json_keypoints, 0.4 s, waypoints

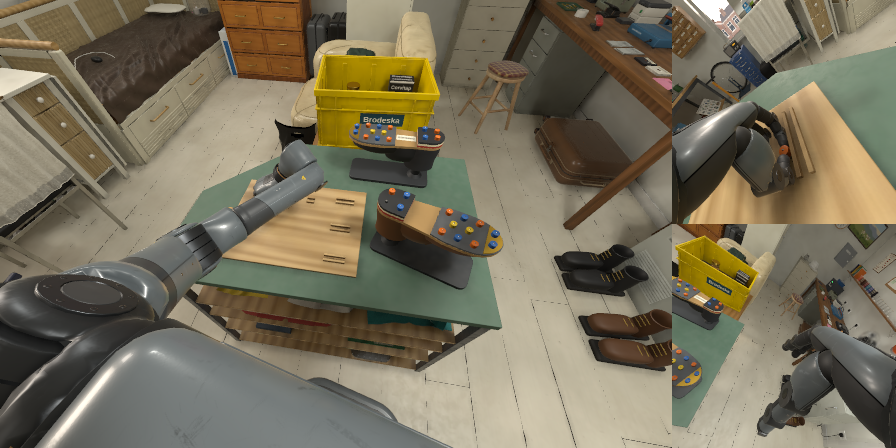R 505 -335 1281, 0 0 -100, 100 0 0, 96, tips 17 -13 122, 29 106 123, 6 107 125, -18 107 121. L 571 419 747, 0 1 -100, 35 -94 -1, 3, tips 17 -31 107, 25 -57 109, 6 -44 68, -13 -40 59. Base. Head 21 53. Camera 119 27 1369, 57 22 -79, 36 -93 0
{"right": {"points": [505.3, -335.4, 1401.3, 447.3, -335.3, 1281.3, 563.3, -335.4, 1281.3], "thumb": [16.8, -12.7, 121.9], "index": [29.1, 106.0, 123.5], "middle": [5.6, 107.0, 124.6], "ring": [-18.0, 106.8, 121.1]}, "left": {"points": [571.3, 418.6, 867.1, 575.0, 408.6, 747.1, 567.0, 430.3, 747.2], "thumb": [16.6, -30.8, 106.9], "index": [24.8, -56.7, 108.8], "middle": [5.6, -44.1, 67.8], "ring": [-13.2, -40.1, 59.5]}, "base": [0.0, 0.0, 0.000], "head": [0.369, 0.918]}

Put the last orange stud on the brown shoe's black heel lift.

{"right": {"points": [505.5, -335.3, 1401.1, 447.5, -335.3, 1281.1, 563.5, -335.4, 1281.1]}, "left": {"points": [569.7, 385.6, 914.4, 572.5, 376.8, 794.3, 567.3, 396.1, 794.5], "thumb": [17.9, -34.0, 105.9], "index": [24.9, -53.6, 107.3], "middle": [5.6, -44.1, 66.1], "ring": [-13.2, -41.1, 58.9]}}
